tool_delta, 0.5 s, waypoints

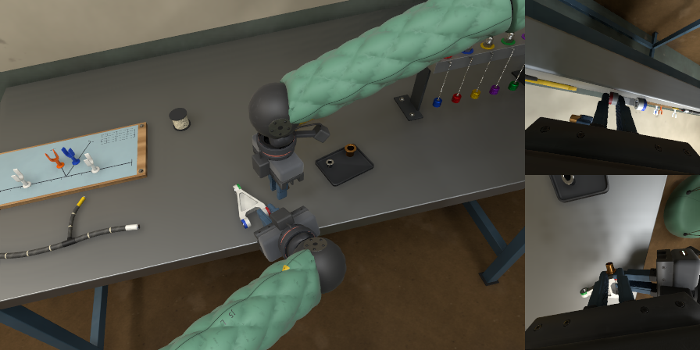R -33 607 443, -5 100 -2, 48 1 -88, 16. L -61 652 416, -44 44 79, -87 0 -48, 14. Camera 670, -8 78 62, 99 11 0

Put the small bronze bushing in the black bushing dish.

R627497502500494500494 L500501499500500500486
